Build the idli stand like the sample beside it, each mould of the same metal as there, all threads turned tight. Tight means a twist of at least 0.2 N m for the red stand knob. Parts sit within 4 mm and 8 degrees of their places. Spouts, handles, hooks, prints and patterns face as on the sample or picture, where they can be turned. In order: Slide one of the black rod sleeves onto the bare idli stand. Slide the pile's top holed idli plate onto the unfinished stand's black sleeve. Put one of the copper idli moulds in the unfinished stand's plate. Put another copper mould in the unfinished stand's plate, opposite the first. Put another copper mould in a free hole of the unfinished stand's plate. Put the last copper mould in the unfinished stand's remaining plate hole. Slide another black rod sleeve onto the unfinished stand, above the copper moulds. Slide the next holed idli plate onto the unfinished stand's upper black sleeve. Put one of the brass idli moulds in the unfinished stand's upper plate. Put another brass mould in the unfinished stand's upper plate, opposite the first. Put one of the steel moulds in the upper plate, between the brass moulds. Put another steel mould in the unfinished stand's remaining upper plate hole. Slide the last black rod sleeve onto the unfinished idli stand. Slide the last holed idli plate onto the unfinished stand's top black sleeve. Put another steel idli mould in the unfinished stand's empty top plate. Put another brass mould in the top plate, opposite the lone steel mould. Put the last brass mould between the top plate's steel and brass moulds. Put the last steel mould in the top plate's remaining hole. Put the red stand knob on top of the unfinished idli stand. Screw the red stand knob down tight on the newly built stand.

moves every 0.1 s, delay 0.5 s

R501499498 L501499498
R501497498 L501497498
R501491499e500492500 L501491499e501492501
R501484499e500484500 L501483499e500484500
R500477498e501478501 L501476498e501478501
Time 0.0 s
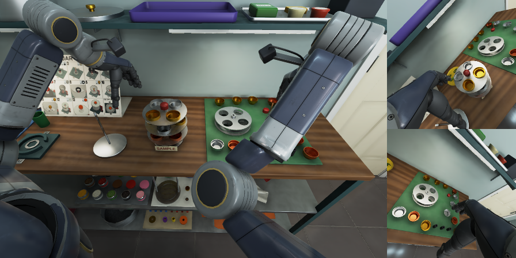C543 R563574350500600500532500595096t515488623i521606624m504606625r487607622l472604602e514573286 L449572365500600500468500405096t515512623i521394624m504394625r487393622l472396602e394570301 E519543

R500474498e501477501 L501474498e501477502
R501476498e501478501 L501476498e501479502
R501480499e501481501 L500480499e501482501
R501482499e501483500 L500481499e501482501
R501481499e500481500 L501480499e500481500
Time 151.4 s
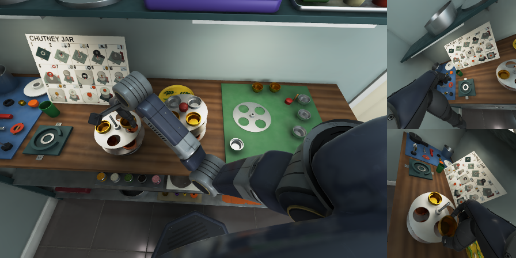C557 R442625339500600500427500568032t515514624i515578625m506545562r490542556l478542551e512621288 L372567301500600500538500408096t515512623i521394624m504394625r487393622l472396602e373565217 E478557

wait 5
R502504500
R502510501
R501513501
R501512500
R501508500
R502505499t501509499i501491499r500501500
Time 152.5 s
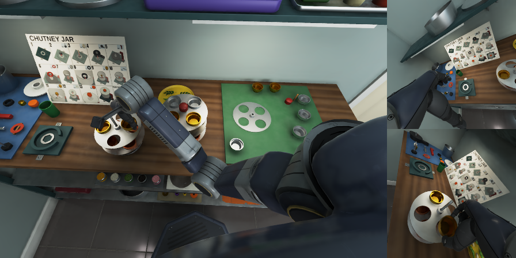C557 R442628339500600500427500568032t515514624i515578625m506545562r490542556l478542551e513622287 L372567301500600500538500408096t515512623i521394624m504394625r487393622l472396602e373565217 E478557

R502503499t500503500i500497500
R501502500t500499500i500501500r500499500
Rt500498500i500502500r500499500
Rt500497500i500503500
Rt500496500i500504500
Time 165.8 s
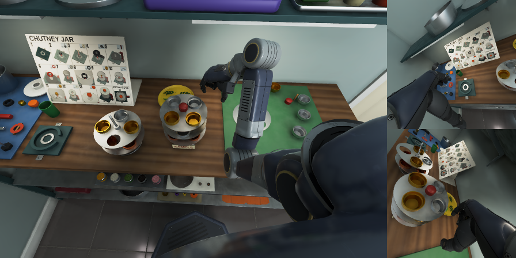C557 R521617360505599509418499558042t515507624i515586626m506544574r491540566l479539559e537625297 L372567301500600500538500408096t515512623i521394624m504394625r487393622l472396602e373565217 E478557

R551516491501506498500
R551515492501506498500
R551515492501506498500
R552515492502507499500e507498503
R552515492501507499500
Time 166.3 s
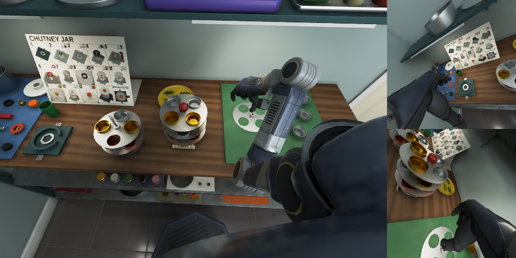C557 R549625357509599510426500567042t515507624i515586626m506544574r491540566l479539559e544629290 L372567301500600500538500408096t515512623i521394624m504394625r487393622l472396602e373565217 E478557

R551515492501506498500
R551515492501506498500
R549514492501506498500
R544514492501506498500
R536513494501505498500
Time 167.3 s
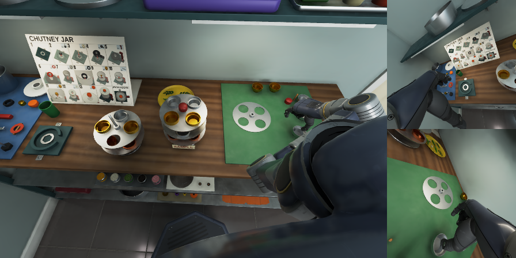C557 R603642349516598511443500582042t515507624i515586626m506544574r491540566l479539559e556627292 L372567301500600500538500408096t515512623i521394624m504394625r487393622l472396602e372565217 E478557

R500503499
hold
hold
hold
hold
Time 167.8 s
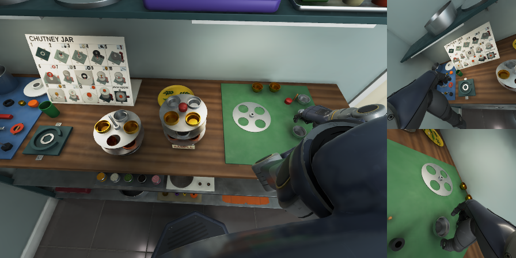C557 R613649347517598511447500585042t515507624i515586626m506544574r491540566l479539559e559626292 L372567301500600500538500408096t515512623i521394624m504394625r487393622l472396602e372565217 E478557

R500500499
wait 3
R499508500
R499515500t500504500i500497500
R499514500i500496500
R500510500t500504500i500496500
Rt500504500i500495500
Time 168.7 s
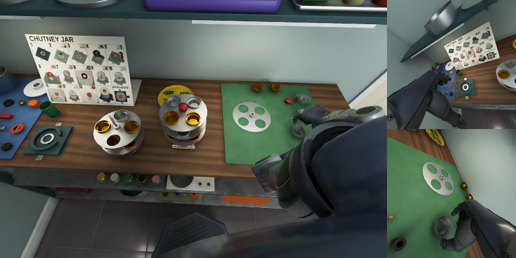C557 R613650347518598511447500585042t515507624i515586626m506544574r491540566l479539559e558626291 L372567301500600500538500408096t515512623i521394624m504394625r487393622l472396602e372565217 E478557

R500501499i500495500
Rt500503500i500495500
Ri500497500
Rt501507499i501493499m500500498r499500498l500500498
Rt501512499i501489499m500500497r500500497
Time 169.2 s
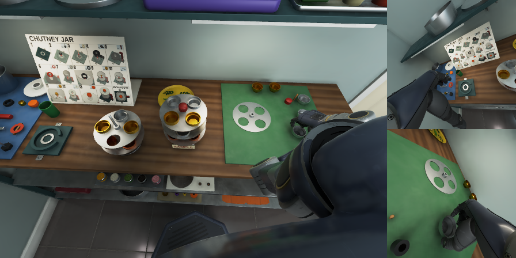C557 R613656347517598511447500585036t515511624i515582626m506544574r491540566l479539559e557627290 L372567301500600500538500408096t515512623i521394624m504394625r487393622l472396602e372565217 E478557

R500498499t501511499m500500497r500500497l500500497
R499490499t501513499i501488499m500500497r500500497
R496482500500499500500i501488498m500500497r500500497l501501498
R486476500500498500500m500500497r500500497l501501498
R474474499501496501500m500500497r500500497l500501498
R462477499501494501500
R453481500501492501500m500500497r500501498l500500498
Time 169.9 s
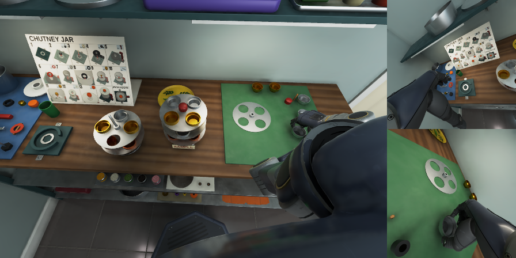C557 R612656347518598511447500585033t515513624i515579626m506544571r490540563l479540557e557628289 L372567301500600500538500408096t515512623i521394624m504394625r487393622l472396602e372565217 E478557

R449483500502491502500
R449484500502491502500m500500497r499501498l500501498
R449484500502491503500
R449484499502491503500
R449484499503491503500m500501499r500502499
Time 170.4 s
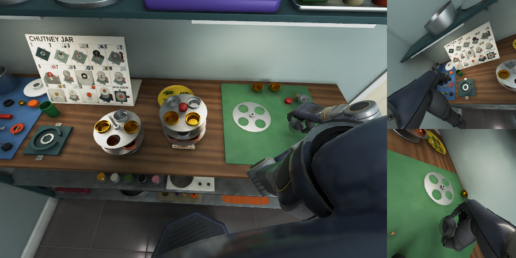C557 R602644348517598513442499582033t515513624i515578625m506544566r490540559l479541554e554628289 L372567301500600500538500408096t515512623i521394624m504394625r487393622l472396602e372565217 E478557

R449483499503490504500
R450482499503489504500
R451481499503489504500
R452479498503488505500
R454477496504487506500
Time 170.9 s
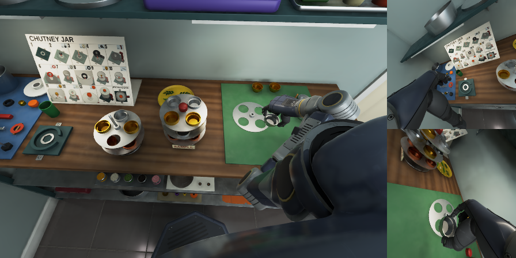C557 R573635348511598519429494571033t515513624i515578625m507544563r490541557l478542551e546631281 L372567301500600500538500408096t515512623i521394624m504394625r487393622l472396602e372565217 E478557

R455475494504486507500
R455475493504486507500
R455474492503486507500
R455475490502486506500
R454478488502487504500
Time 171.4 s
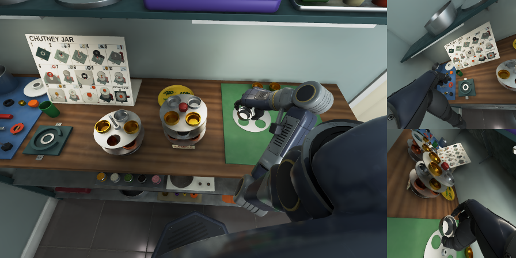C557 R545625348500597526417485554033t515513624i515578625m506545562r490543556l478542551e543632278 L372567301500600500538500408096t515512623i521394624m504394625r487393622l472396602e373565218 E478557

R453482487501488503500
R451486487500489501500
R449489487500491500500
R448494487499493499500e484496507
R448497488499494497500e482496507
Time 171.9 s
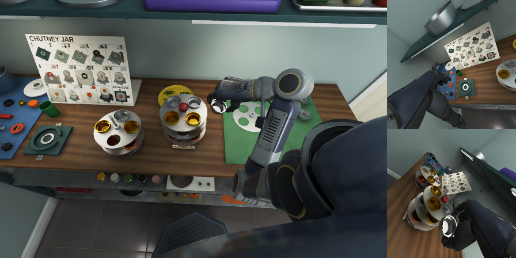C557 R519611344482594529409473530033t515513624i515578625m506545562r490543556l478542551e541631283 L372567301500600500538500408096t515512623i521394624m504394625r487393622l472396602e373565217 E478557

R448499489500495496500
R448501489500495496500
R448503490500496495500
R447505491500496494500
R447506491499496494500
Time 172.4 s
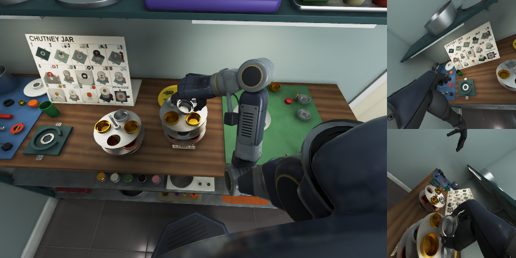C557 R491604337476594525405472512033t515513624i515578625m506545562r490543556l478542551e535629288 L372567301500600500538500408096t515512623i521394624m504394625r487393622l472396602e373565217 E478557

R448507491500497494500
R448509491500497493500
R449511490500497493500
R457518491500497494500
R467524493501498495500
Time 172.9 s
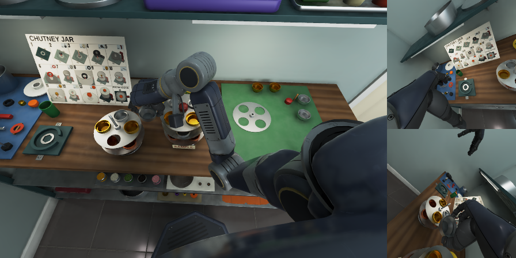C557 R462606332484596522402483504033t515513624i515578625m506545562r490543556l478542551e525624294 L372567301500600500538500408096t515512623i521394624m504394625r487393622l472396602e373565217 E478557

R480527496501499497500
R491526499500500499500
R498522500
R501516500500500500500
R501510500
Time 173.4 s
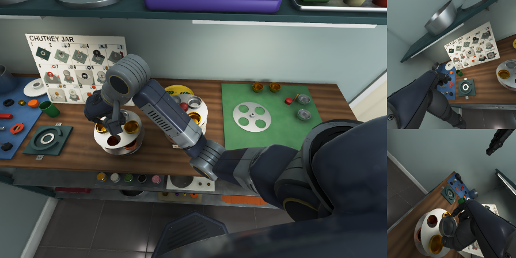C557 R434612326496598520400496498033t515513624i515578625m506545562r490543556l478542551e512616298 L372567301500600500538500408096t515512623i521394624m504394625r487393622l472396602e373565217 E478557

R501505500
hold
R502500499
hold
hold
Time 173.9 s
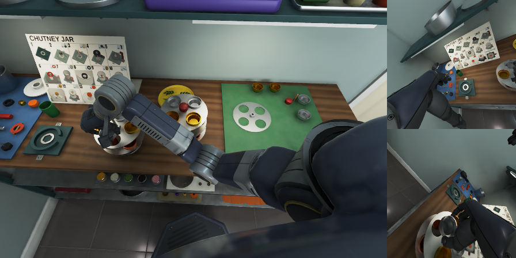C557 R428625325499598521400500497033t515513624i515578625m506545562r490543556l478542551e512618295 L372567301500600500538500408096t515512623i521394624m504394625r487393622l472396602e373565217 E478557

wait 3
R502499500
hold
hold
R502499499
hold
R501503499
R501510500
R501515500
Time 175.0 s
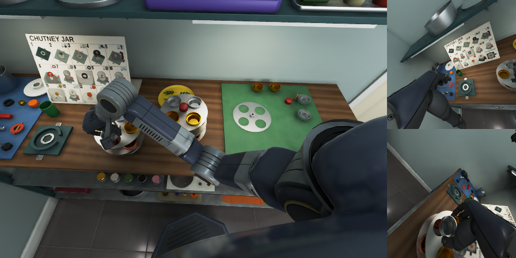C557 R428626325499598521400500497033t515513624i515578625m506545562r490543556l478542551e513619294 L372567301500600500538500408096t515512623i521394624m504394625r487393622l472396602e373565217 E478557

R501515500
R501512499
R501509499
R501506499t500507500i500494500
Rt500501500i500499500
R502501500t500499500i500501500
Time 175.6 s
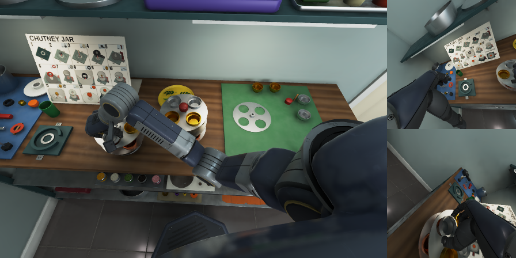C557 R428631325499598521400500497033t515513624i515578625m506545562r490543556l478542551e514620293 L372567301500600500538500408096t515512623i521394624m504394625r487393622l472396602e373565217 E478557

Rt500497500i500502500
Rt500496500i500503500
R501499499t500496500i500504500
Rt500498500m500499503r500499502l500499502
R501494499t500498500i500504500m500498507r500499504l501498503
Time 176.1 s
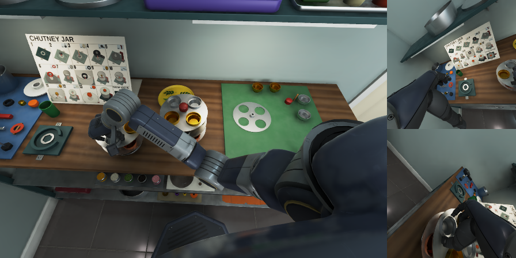C557 R428635325499598521400500497035t515512625i515579625m506545562r490543556l478542551e516621292 L372567301500600500538500408096t515512623i521394624m504394625r487393622l472396602e373565217 E478557

R502485499t500499500m500499509r500497505l501497504
R507476500500500501500r500499506l500499505
R517470501499501502500m500501505
R530471503498503503500m500500503r500501503l500500503
R543475505497504504500r500500502
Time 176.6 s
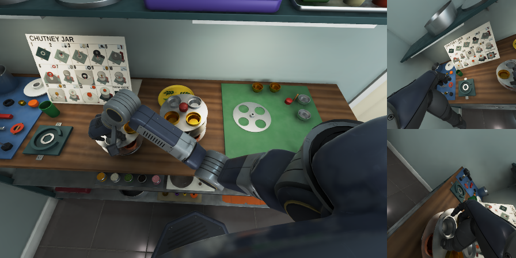C557 R428635325499598521400500497041t515508625i515584625m506544564r490542557l478541552e516622292 L372567301500600500538500408096t515512623i521394624m504394625r487393622l472396602e373565217 E478557

R550479506496505505500t500507500i500492500r500499502l501500502
R553481507497506506500t500511500i500488500
R554484507497506506500i500489500r500500501
R555486507497506506500t500509500i500489500
R555489508497507506500t500509500i500494500
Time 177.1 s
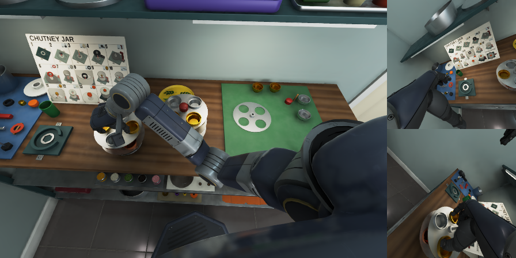C557 R437622326496598519400496500043t515507625i515586625m506543574r490541564l478539558e516621294 L372567301500600500538500408096t515512623i521394624m504394625r487393622l472396602e373565217 E478557

R556491509498507506500t500499500i500498500
R556494510498508506500t501504499i501492499m500500499r500500499l500500499
R556497511498508505500t500503500i500498500m499500500r499500500
R556500511498509504500t501506499i501496499r500500499
R556502511498510504500t500502500i500502500m500500501r500500501
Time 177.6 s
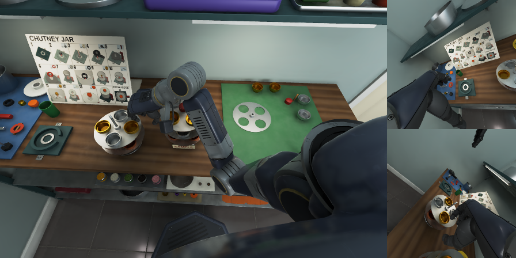C557 R464612330486598515402484511023t515519625i515571626m507543574r490540566l479539560e527626290 L372567301500600500538500408096t515512623i521394624m504394625r487393622l472396602e373565217 E478557

R555505510498510503500
R555508509498511503500
R554511507497513502500
R554513505497514501500
R553515503497515500500
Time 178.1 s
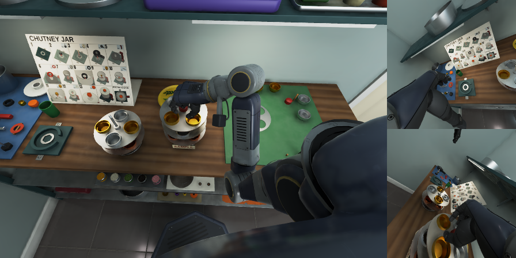C557 R494610336478597514407475527014t515525624i516566625m506543574r490540565l479539559e537630284 L372567301500600500538500408096t515512623i521394624m504394625r487393622l472396602e373565217 E478557

R552517501497516500500
R551518498497517500500
R549517495496518499500
R547516493496519499500
R545515492496518499500
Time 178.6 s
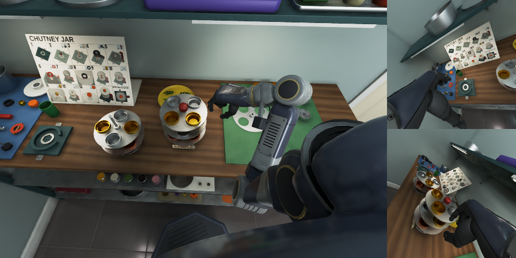C557 R523616340477596515417473549015t515525624i516568625m506543574r490540566l479539559e542632278 L372567301500600500538500408096t515512623i521394624m504394625r487393622l472396602e373565217 E478557

R544515490495518499500
R543514489495518499500
R543514489495518499500
R543513489495518499500
R544513488495517500500
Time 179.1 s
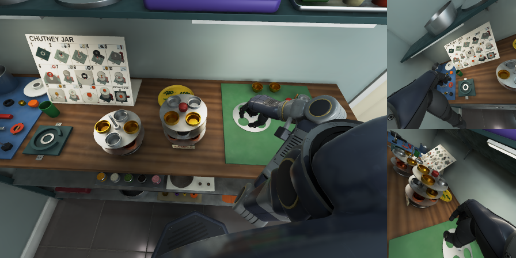C557 R550625338482597516439477575015t515525624i516568625m506543574r490540566l479539559e543633271 L372567301500600500538500408096t515512623i521394624m504394625r487393622l472396602e373565218 E478557

R544513487494517500500
R544513486494517501500
R544513486495517501500
R543513486495517501500
R540511487495516501500
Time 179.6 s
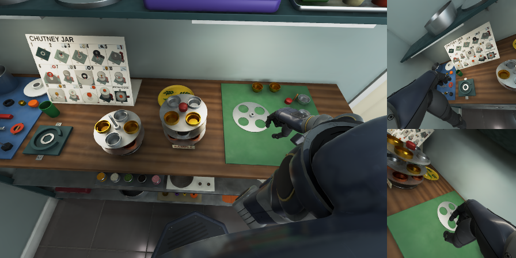C557 R573633333488599511467485593015t515525624i516568625m506543574r490540566l479539559e543633269 L372567301500600500538500408096t515512623i521394624m504394625r487393622l472396602e372565218 E478557

R534511488495513501500
R528512490496510501500e507497513
R519513493498507501500
R511513497499504501500
R506511497
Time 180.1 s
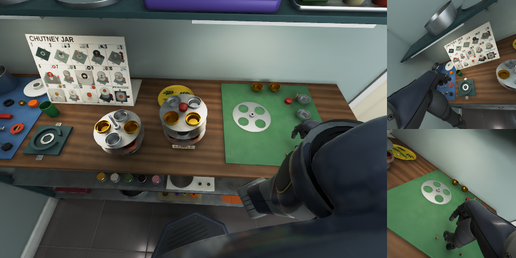C557 R596640325488599505499495600015t515525624i516568625m506543574r490540566l479539559e546632275 L372567301500600500538500408096t515512623i521394624m504394625r487393622l472396602e372565218 E478557

R502507498
R501503499
R500501500
hold
hold
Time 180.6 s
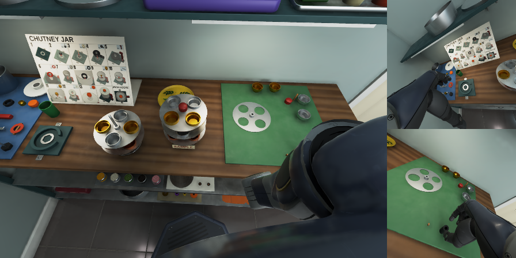C557 R607647322485599502513500599015t515525624i516568625m506543574r490540566l479539559e549631280 L372567301500600500538500408096t515512623i521394624m504394625r487393622l472396602e372565218 E478557

hold
hold
hold
R500500499
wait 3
R500508500
R500516500t500504500i500497500
R500516500t500505500i500496500
R501510500500501500500i500496500
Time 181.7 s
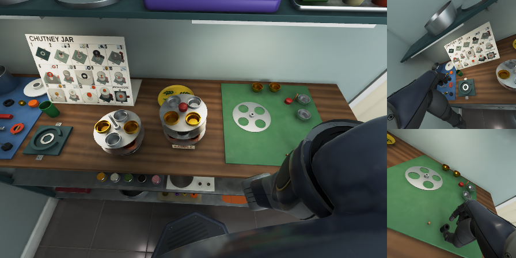C557 R607649321486599502513500599015t515525624i516568625m506543574r490540566l479539559e549632279 L372567301500600500538500408096t515512623i521394624m504394625r487393622l472396602e372565218 E478557

R501505499t500504500i500496500
R500502499t500504500i500496500
Rt500504500i500496500
Rt500504500i500495500
Rt500502499i500497499r500500499
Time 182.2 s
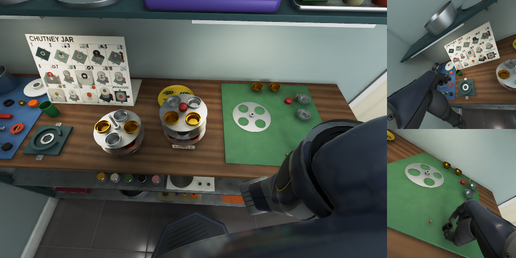C557 R607654322486599502513500599010t515529624i516565625m506543574r490540566l479539559e547632277 L372567301500600500538500408096t515512623i521394624m504394625r487393622l472396602e372565218 E478557

Rt500506498i501493498m500500497r500500497l500500498
R501499499t500507498
R501491499t500508498i501493498m500500497r500500497l501500497
R499481500500499500500m500500497r500500497
R492474503500498500500m500500497r500500497l501501498
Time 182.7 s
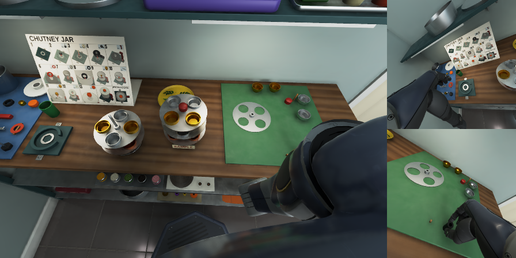C557 R607655322486599502514500599005t515532625i515561626m506543574r490540566l479539559e547632276 L372567301500600500538500408096t515512623i521394624m504394625r487393622l472396602e372565218 E478557

R483471506501497500500m500500497r500500497l500500498
R469475511501494500500
R459480516501492500500t501508498m500500497r500501498l500501498
R454483519502491500500
R453483519502490501500
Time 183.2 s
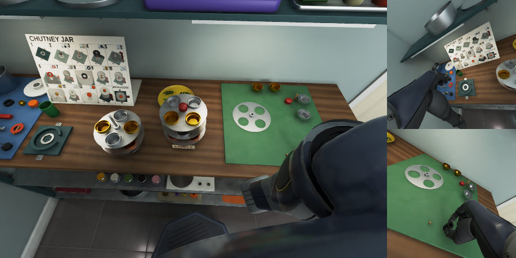C557 R607650322486599502513500599004t515533624i516560625m506544570r490540562l479539556e548632278 L372567301500600500538500408096t515512623i521394624m504394625r487393622l472396602e372565218 E478557

R454484519502490501500m500501498r500501499l500501499
R455484520503489501500
R455483520504489501500
R455482519504488501500r499501499
R455481518504487501500
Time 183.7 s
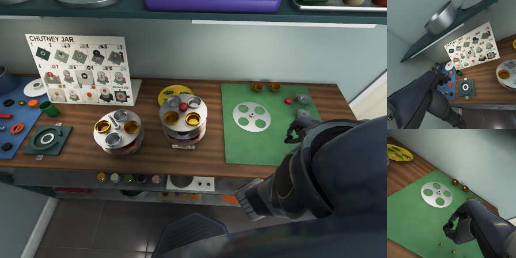C557 R587638330487599502500498600004t515533624i516560625m507544566r490541559l479541553e545633274 L372567301500600500538500408096t515512623i521394624m504394625r487393622l472396602e372565218 E478557

R455480517504487502500
R455479515505486503500
R455479512506485503500
R456479509506484503500
R457479505505484503500
